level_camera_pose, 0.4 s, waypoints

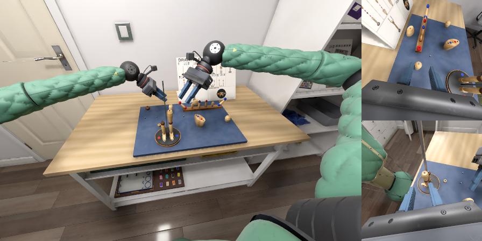R 17 267 457, -55 71 -44, -63 -1 78, 34. L -91 350 610, 70 71 10, 15 -1 -99, 38. Camera 485, 0 65 76, 100 0 0
R504567364445571456437499578034 L477588402570571510515499401038

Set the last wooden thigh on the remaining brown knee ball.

L483603405570570511515500401038
